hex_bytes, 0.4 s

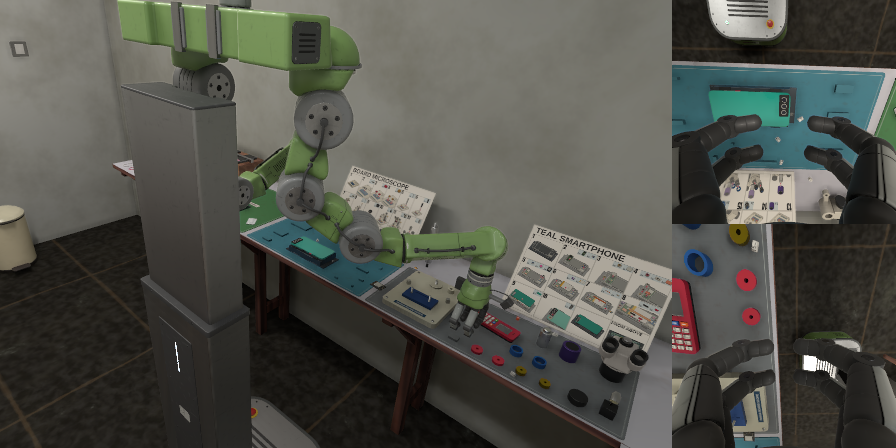R 391 704 852, 0 100 1, -64 0 -77, 18, tips 19 -17 131, 18 17 131, -18 17 130, -18 -17 131. L -95 663 1379, 0 100 0, -77 0 64, 45, tips 18 31 131, 18 -30 131, -18 -30 130, -18 30 131. Base. Camera 807, 3 45 89, 100 -7 0

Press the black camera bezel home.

done
